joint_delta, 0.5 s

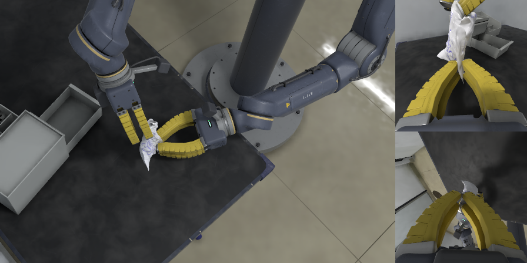R joints 68 -7 -52 34 96 -89 84, 758 129 152, 2 50 -87, -46 -77 -45, 2. L joints 14 13 -16 86 62 -28 154, 715 141 56, 85 -48 -22, -47 -88 10, 4. Camera 1103 449 1115, -40 -22 -89, -68 73 12

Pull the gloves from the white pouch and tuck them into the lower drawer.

R500500500500500500500498 L500500500500500500500522
